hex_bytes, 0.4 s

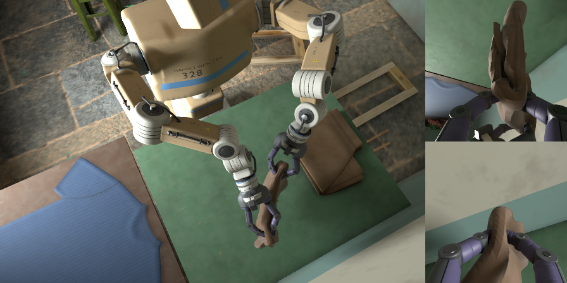R 173 866 25, 41 42 -81, -90 35 -27, 3, tips 0 -7 145, 0 13 145. L 200 866 204, -25 85 -46, 86 -2 -51, 5, tips 0 27 145, 0 5 142. Base. Camera 1159, 1 94 33, 100 -1 0

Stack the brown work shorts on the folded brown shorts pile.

800800800800800800FEF800800800800800800800800800800800800FFF800800800800800800800800800
